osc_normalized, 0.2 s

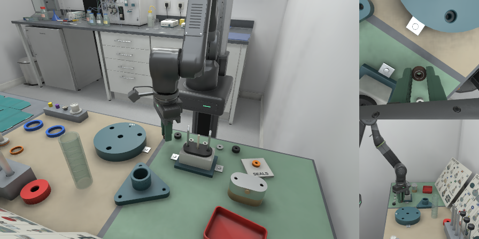R 472 -2 897, -1 -1 -100, -76 -65 1, 21. Base. Camera 940 200 1279, -80 -27 -54, -34 94 2

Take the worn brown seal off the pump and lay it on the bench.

[-0.004, -0.009, -0.150, 0.000, 0.000, 0.000, 0.77, 0.000, 0.000, 0.000]
